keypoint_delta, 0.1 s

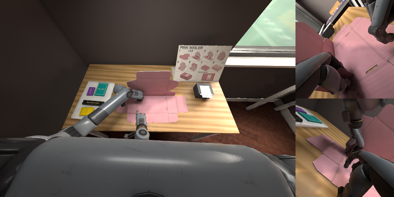R -61 714 212, -5 98 21, -2 -21 98, 32, tips 17 13 110, 27 80 112, 6 44 75, -13 40 67. L -72 722 385, -1 98 19, -99 2 -13, 0, tips 18 -39 123, 24 -53 124, 6 -52 123, -13 -50 120. Base. Head 3 61. Camera 1542, 0 88 48, 100 0 0

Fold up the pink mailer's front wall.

R501514503499502495499501503t500500500i500500500m500500500r500500500 L499518502493500497502500498t503471486i499516492m500505498r500503499 B500500500
